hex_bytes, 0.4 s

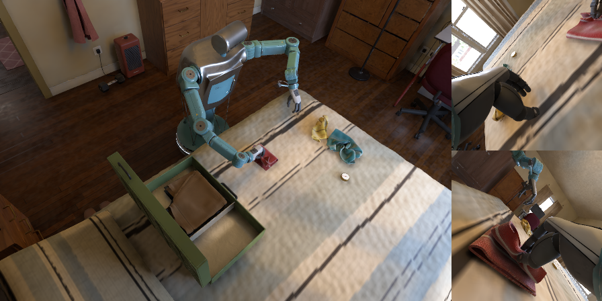R 312 1359 1034, 47 84 29, 62 -54 57, 3, tips 13 29 124, 17 47 124, 4 47 126. L 523 1262 1351, -2 100 3, -55 -4 84, 40, tips 15 -20 124, 21 -74 125, 4 -74 125. Base. Camera 1409, 6 79 61, 100 -7 0

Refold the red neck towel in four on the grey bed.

80D77D8067D481B803FFF800800800800800800800800800800800800800800800953800800800800800800800800800800800800
